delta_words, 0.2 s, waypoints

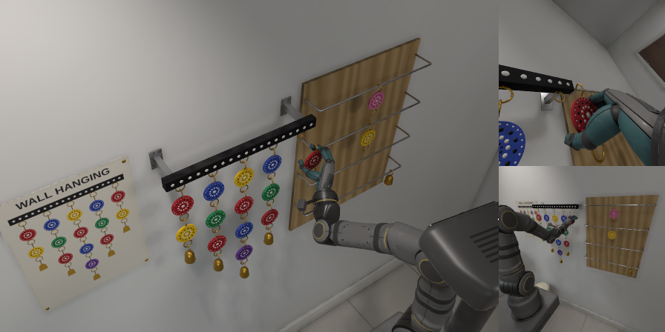R 161 898 982, -54 0 84, 64 -65 42, 37, tips 12 13 104, 18 64 106, 3 61 105. Base. Camera 2167, 0 69 72, 100 -1 0

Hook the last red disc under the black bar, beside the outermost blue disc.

R left 8 up 2 near 2 tipaway 0 close 15t500505500i499497500m500500500 B500500500
